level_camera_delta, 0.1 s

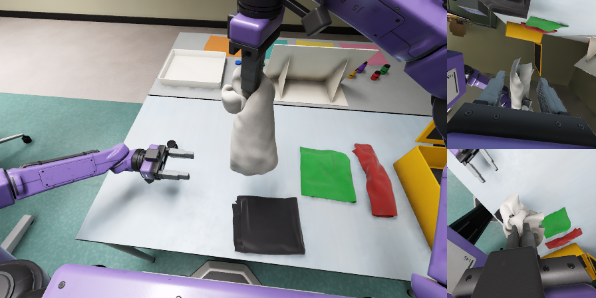R 53 240 333, 0 100 0, 51 0 86, 8. L -106 505 302, 99 3 -10, 10 0 100, 61. Base. Head 6 54. Camera 685, 0 81 58, 100 0 0

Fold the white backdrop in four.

R496498500500480500497 L500500500 B500500500 E500500
